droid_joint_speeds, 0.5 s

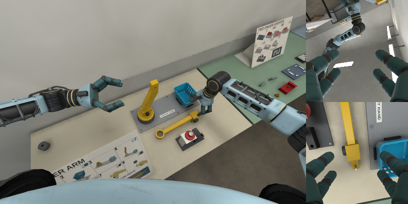R joints 50 46 -68 90 63 -75 18, 500 -221 159, 8 7 -99, 92 39 10, 73, tips 18 -45 132, 19 45 131, -19 44 131, -19 -45 131. L joints 61 83 -92 117 8 47 -59, 393 141 393, 18 -98 0, 91 17 38, 58, tips 19 37 130, 19 -37 131, -19 -37 131, -19 37 131. Torso joints 927. Base. Head 3 57. Camera 124 4 764, 54 3 -84, 5 -100 0

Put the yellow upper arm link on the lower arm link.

[-0.02, -0.15, -0.06, -0.30, -0.02, 0.04, -0.25, 0.35, 0.000, 0.000, 0.000, 0.000, 0.000, 0.000, 0.000, 0.000, 0.000, 0.000, 0.000, 0.000, 0.00, 0.00, 0.00, 0.00, 0.00, 0.00, 0.00, 0.48, 0.000, 0.000, 0.000, 0.000, 0.000, 0.000, 0.000, 0.000, 0.000, 0.000, 0.000, 0.000, 0.000, 0.000, 0.000, 0.000, 0.00, 0.00]
